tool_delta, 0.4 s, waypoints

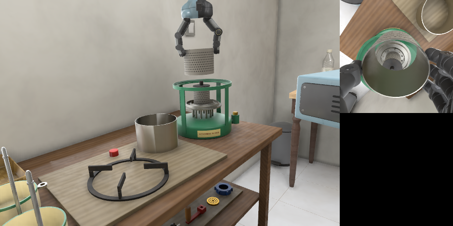R 105 12 939, 0 100 -1, -100 0 9, 105, tips 0 -66 176, 30 56 178, 0 62 178, -30 56 178. Camera 358, -2 26 97, 100 6 0

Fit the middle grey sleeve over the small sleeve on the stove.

R422489521500499507485t500513501i500495500m500487500r500494500
